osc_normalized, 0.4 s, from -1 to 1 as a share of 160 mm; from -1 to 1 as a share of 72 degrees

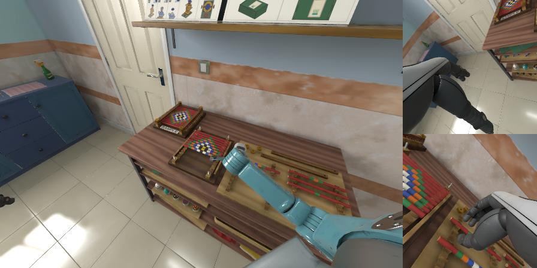R 466 -349 903, 17 -20 -96, 63 -73 26, 27, tips 15 26 124, 24 68 125, 6 67 125. L 367 336 1105, 0 0 -100, -100 0 0, 96, tips 15 12 123, 21 -106 124, 4 -106 125. Base. Head -22 41. Camera 127 -31 1431, 70 -28 -65, -37 -93 0

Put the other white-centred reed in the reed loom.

[-0.388, -0.313, -0.125, 0.070, 0.060, -0.003, 0.44, 0.000, 0.000, 0.000, 0.000, 0.000, 0.000, 0.000, 0.000, 0.000, 0.000, 0.000, 0.000, 0.000, 0.000, 0.000, -1.00, 0.000, 0.000, 0.000, 0.000, 0.000, 0.000, 0.000, 0.000, 0.000, 0.000, 0.000, 0.000, 0.000, 0.000]
